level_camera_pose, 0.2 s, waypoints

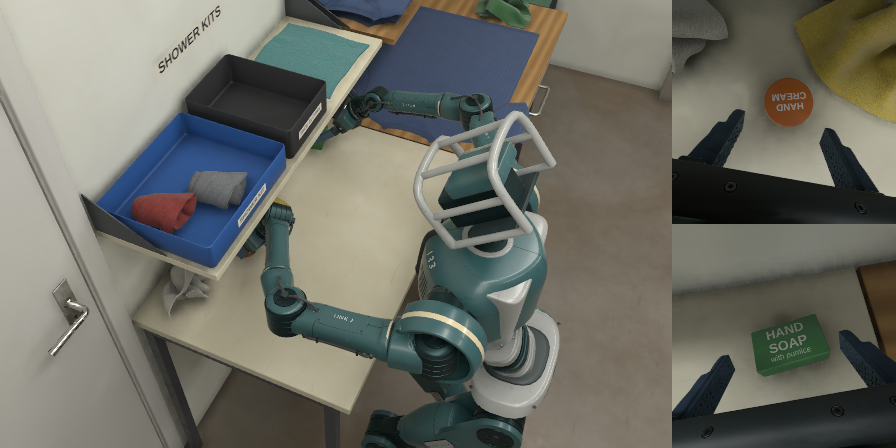R -45 1410 1612, -72 66 21, 29 2 96, 110. L -229 1422 1162, -38 87 31, 62 0 78, 80. Base. Camera 2255, -1 76 65, 100 1 0
R489853653428566521529502596110 L443856541462587531562500578080 B500500500

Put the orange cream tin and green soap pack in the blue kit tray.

R487856654428566522530502595110 L441858543462587531562500578079
